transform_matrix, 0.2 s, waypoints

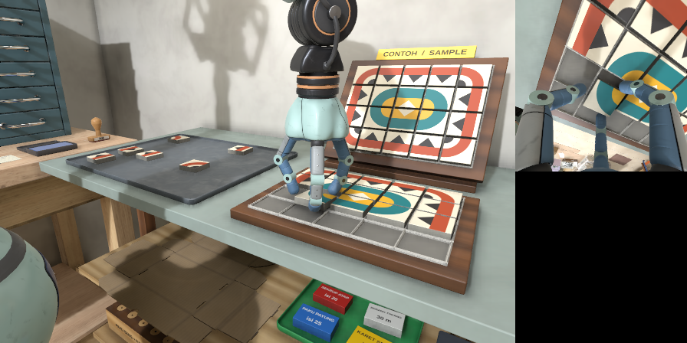R 371 -284 38, 3 1 -100, -2 -100 -1, 58, tips 0 -33 146, 34 19 146, -34 19 146. Base. Camera -68 -480 229, 78 54 -31, 56 -83 -1
matrix: 0.999 -0.022 0.031 0.371 -0.022 -1.000 0.013 -0.284 0.030 -0.014 -0.999 0.038; gripper: 0.058; thumb: 0.000 -0.033 0.146; index: 0.034 0.019 0.146; middle: -0.034 0.019 0.146
base: 0.000 0.000 0.000

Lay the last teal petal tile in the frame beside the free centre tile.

matrix: 0.996 -0.020 0.091 0.372 -0.024 -0.999 0.044 -0.277 0.090 -0.046 -0.995 0.046; gripper: 0.063; thumb: 0.000 -0.039 0.146; index: 0.034 0.020 0.146; middle: -0.034 0.020 0.146
base: 0.000 0.000 0.001
